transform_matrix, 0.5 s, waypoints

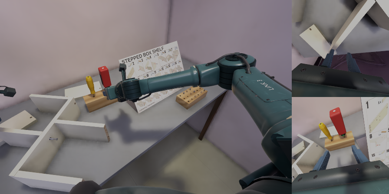R 609 -73 178, 79 22 -58, 19 -97 -11, 70. L 587 367 176, 2 22 -97, -99 10 0, 40. Base. Head -22 42. Camera 107 -31 575, 69 -28 -67, -37 -93 0
right matrix: 0.587 0.192 0.786 0.609 0.023 -0.975 0.222 -0.073 0.809 -0.112 -0.577 0.178; gripper: 0.070
left matrix: -0.099 -0.995 0.023 0.587 -0.970 0.101 0.222 0.367 -0.224 -0.001 -0.975 0.176; gripper: 0.040
base: 0.000 0.000 0.000
head: -0.382 0.733

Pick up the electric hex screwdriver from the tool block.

right matrix: 0.526 0.184 0.830 0.633 0.098 -0.983 0.155 -0.085 0.845 0.000 -0.535 0.180
left matrix: -0.099 -0.995 0.023 0.587 -0.970 0.101 0.222 0.367 -0.223 -0.001 -0.975 0.176
